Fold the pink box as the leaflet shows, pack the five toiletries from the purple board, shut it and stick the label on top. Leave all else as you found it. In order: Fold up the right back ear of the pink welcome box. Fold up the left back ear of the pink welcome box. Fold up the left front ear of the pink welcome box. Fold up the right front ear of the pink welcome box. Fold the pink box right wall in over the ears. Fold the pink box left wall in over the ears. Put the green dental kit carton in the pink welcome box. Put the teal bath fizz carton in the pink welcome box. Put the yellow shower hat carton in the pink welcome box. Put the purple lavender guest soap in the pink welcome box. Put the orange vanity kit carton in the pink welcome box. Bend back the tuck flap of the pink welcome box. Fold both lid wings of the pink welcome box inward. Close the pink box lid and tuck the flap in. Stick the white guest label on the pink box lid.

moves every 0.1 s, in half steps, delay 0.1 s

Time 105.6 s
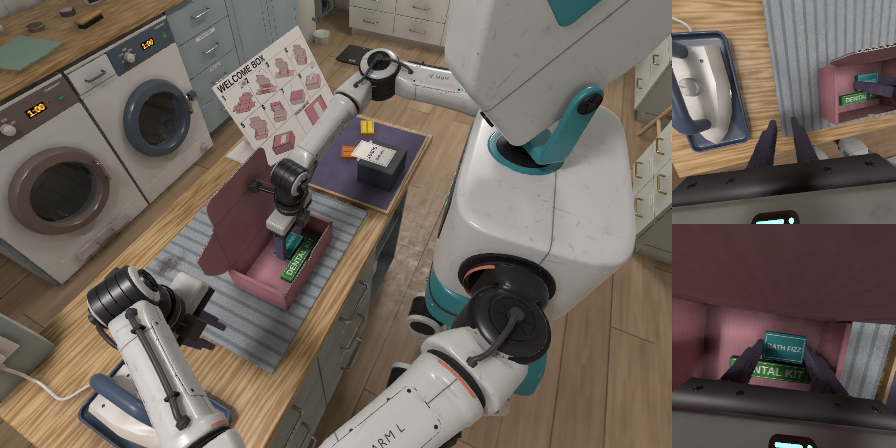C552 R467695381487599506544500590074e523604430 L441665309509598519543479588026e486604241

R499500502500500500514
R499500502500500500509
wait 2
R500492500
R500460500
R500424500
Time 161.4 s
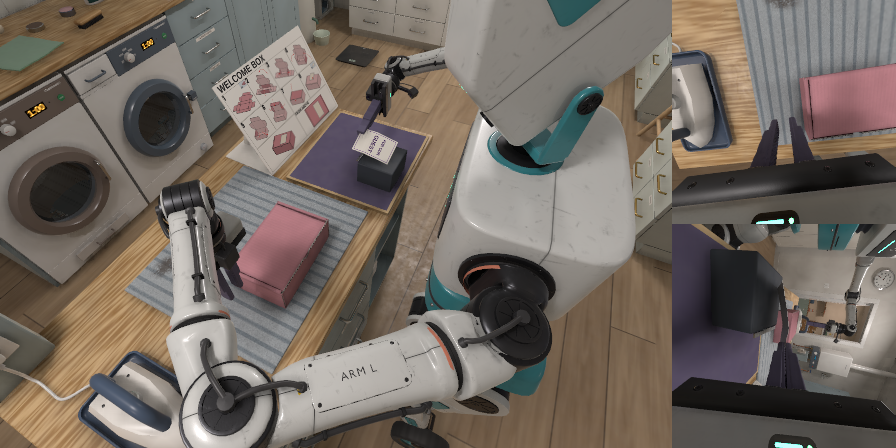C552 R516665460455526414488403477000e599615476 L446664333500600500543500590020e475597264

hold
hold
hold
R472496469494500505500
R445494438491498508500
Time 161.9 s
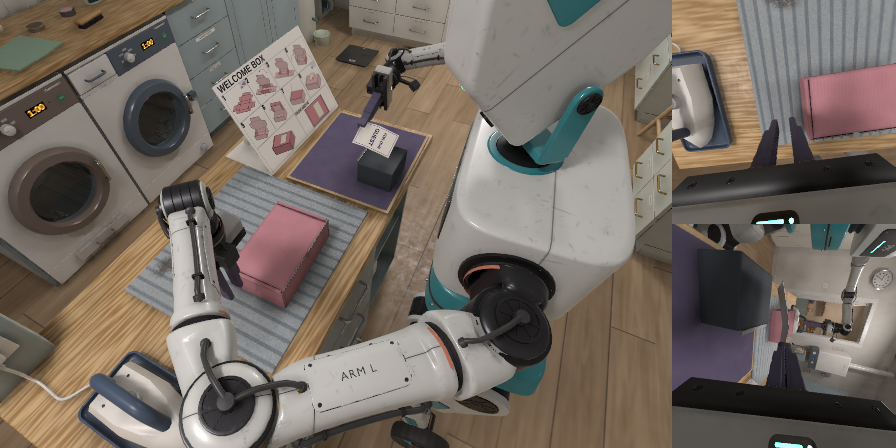C552 R516661460455526414488403477000e601613476 L446664333500600500543500590020e475597264

R432494421491498508500e473504500
R431494417491500508500e468504501
R431494415492500506500
R431496415492500506500
R431498415493500504500
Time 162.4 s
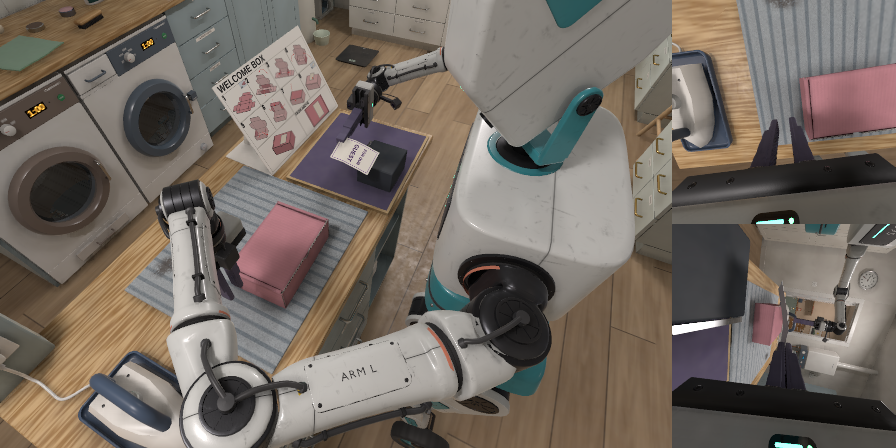C552 R499659440455516412495401485000e593616476 L446664333500600500543500590020e475597264

R433502416493500502500
R433502416493500502500
R432502413495500503500e441516487 L500500506
R432506413496500501500e436514483 L507500531
R433508416 L517500561
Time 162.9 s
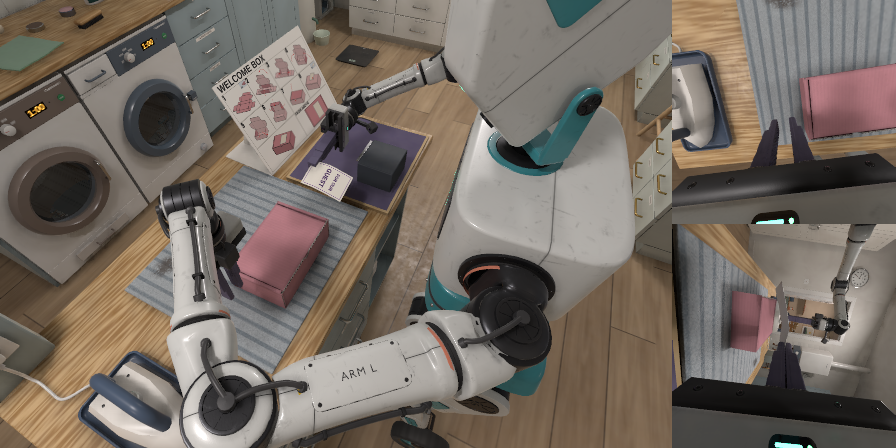C552 R481660416456508411498400492000e578621474 L446664334500600500543500590020e475597264

R433512417498498499500 L522500582500498500500
R433512417 L523500586
R433516417501498498500 L520500575
R437520423503498497500 L516500559
R454532443 L509500534
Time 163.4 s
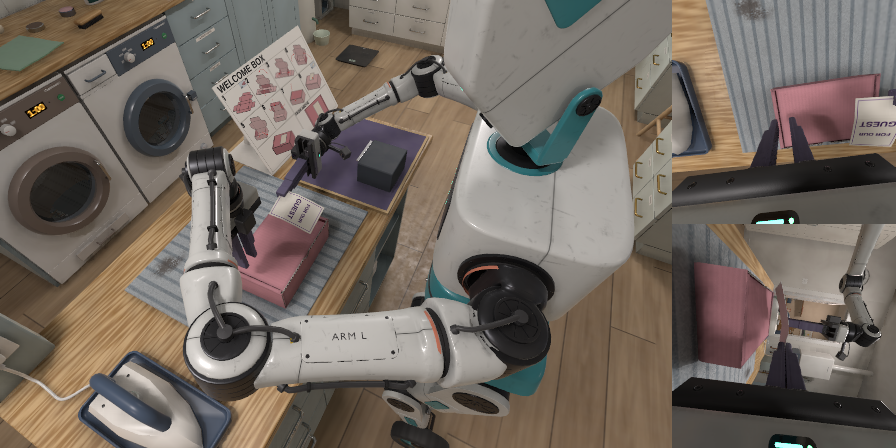C552 R462663393458507409498400493000e559627465 L451664353500600500542500591020e471597281

R473538465
R490526485
R497508495
hold
hold
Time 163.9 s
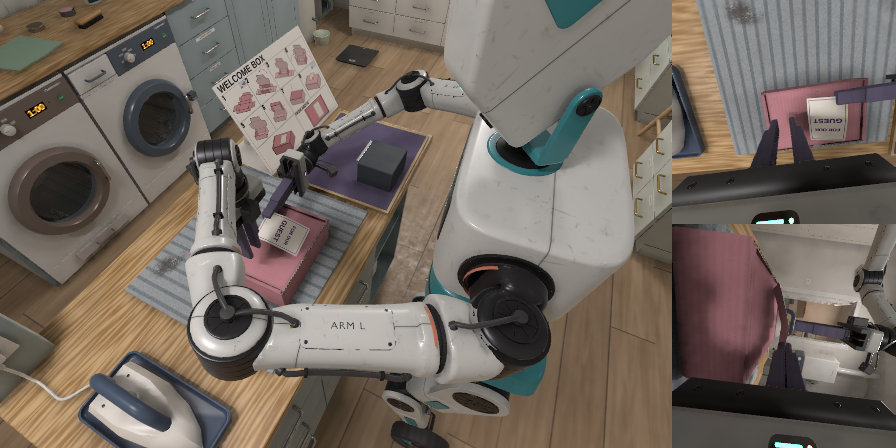C552 R456669384459508409497400492000e551632458 L452664357500600500542500591020e471597285

R504510499e500498500 L527504514e500494506
R507518498 L555508531e500494521
R509518497 L574510541e500498527
R507516496 L577514544e500500534
L574524541
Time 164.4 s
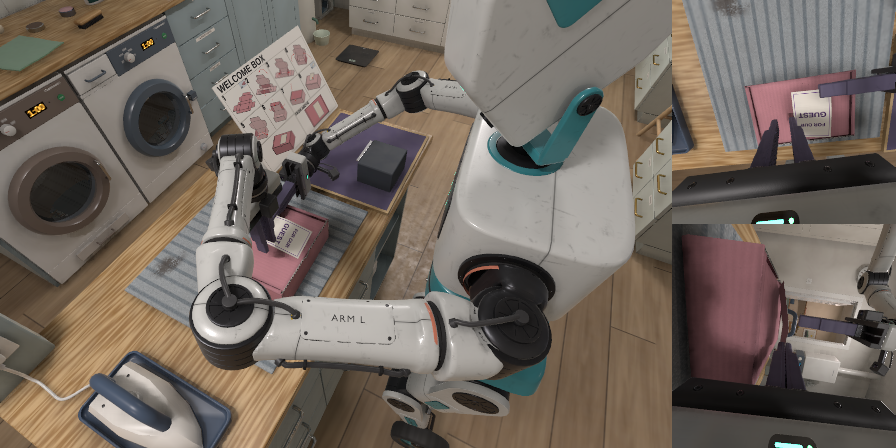C552 R457672383458508409497400492000e551633458 L464666364500600500542500591020e471596290

R500502500 L566534536
L543546523
L520552510
L505546504
R500500500500500500514 L502534501
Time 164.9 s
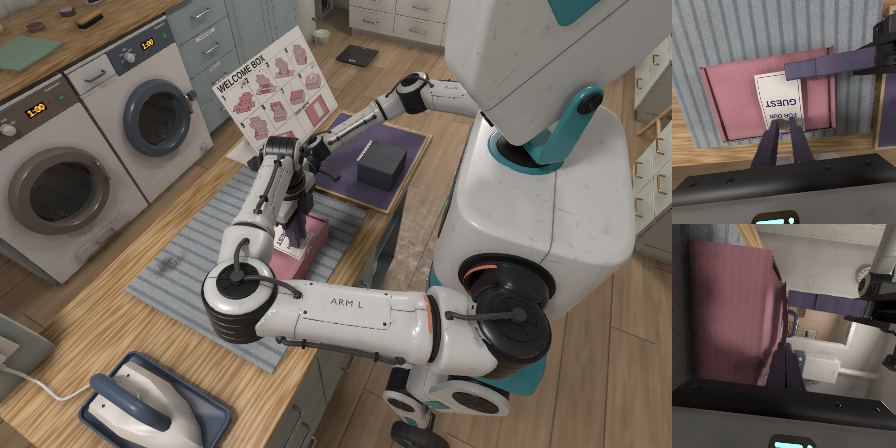C552 R457673383458508409497400492000e551633458 L476676371500600500542500591020e471601296

R500500500500500500513 L500518500
L500514500500500500500
hold
hold
hold
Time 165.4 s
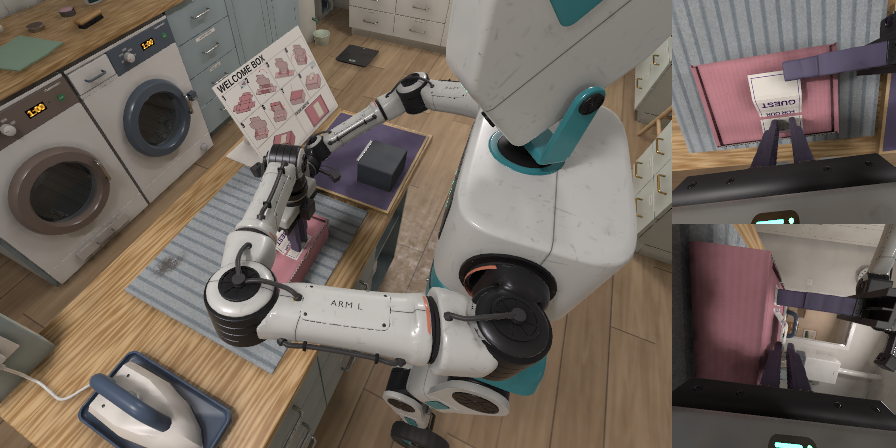C552 R457673383459509409497400492013e551633457 L476679371499600501542500591020e471602296

R497500503
R488500507
R478500510
R466502515
R459498525 L500510500
